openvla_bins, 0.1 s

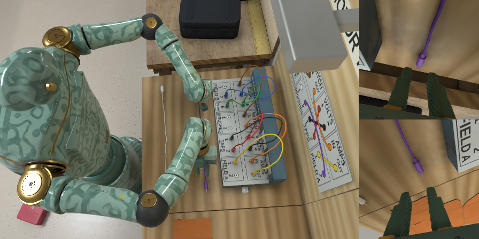R 84 195 1008, 13 77 62, 98 1 -22, 23. L 77 -162 1212, 4 -29 96, -100 8 6, 23. Base. Camera 1109, -8 -39 -92

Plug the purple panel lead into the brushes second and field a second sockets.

130 132 135 119 121 124 53 128 128 128 128 128 128 53 128 128 128
